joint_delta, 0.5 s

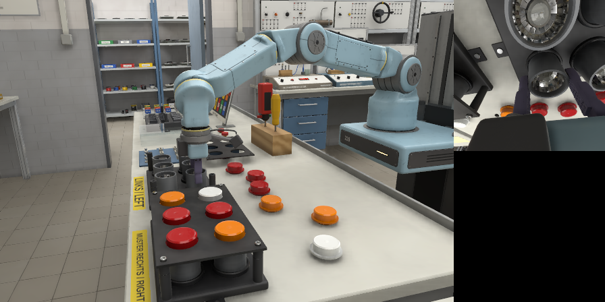R joints -17 71 3 43 -25 77 -4, 735 214 57, 1 0 -100, 2 -100 0, 48. Torso joints 523. Base. Camera 831 952 335, -21 -94 -28, -97 23 -3

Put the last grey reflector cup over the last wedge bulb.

R500500500500500500500511 B500500500
